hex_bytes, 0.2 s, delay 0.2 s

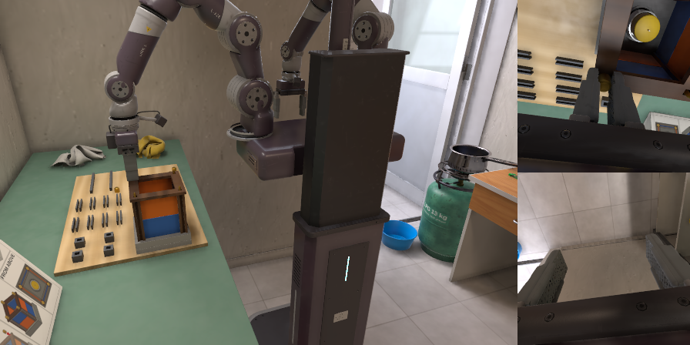R 117 350 1321, 0 100 0, -94 0 -34, 94. L -324 386 844, 0 100 0, 34 0 -94, 15. Base. Camera 563, 0 41 91, 100 -1 0

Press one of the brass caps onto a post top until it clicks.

7FF80D8008008008000007F47FE7A3800800800FFF800800800
